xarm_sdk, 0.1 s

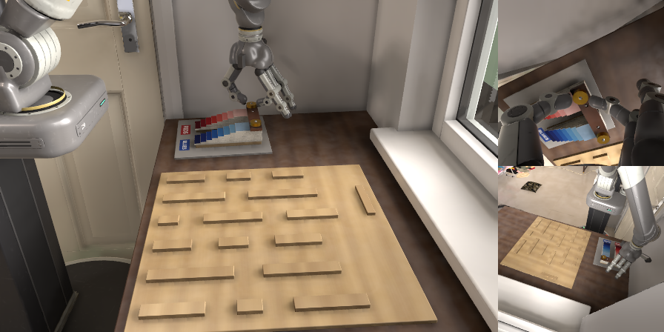R 500 286 70, 0 3 -100, 93 -37 -1, 27, tips 0 -27 159, 30 104 172, 0 24 161, -30 111 168. Camera 549 -877 548, -5 86 -50, 100 4 -2
arm.set_servo_cartesian([499.7, 285.6, 70.1, -179.3, -1.4, 68.5])
arm.set_gripper_position(151)
arm.move_thumb(0.0, -26.8, 158.9)
arm.move_index(30.3, 104.2, 171.8)
arm.move_middle(0.0, 23.5, 160.9)
arm.move_ring(-30.3, 110.9, 168.3)

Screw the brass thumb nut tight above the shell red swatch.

arm.set_servo_cartesian([499.8, 285.7, 69.9, -180.0, -1.3, 94.5])
arm.set_gripper_position(145)
arm.move_thumb(0.0, -26.3, 158.0)
arm.move_index(30.3, 120.2, 160.8)
arm.move_middle(0.0, 23.4, 159.9)
arm.move_ring(-30.3, 116.9, 163.4)
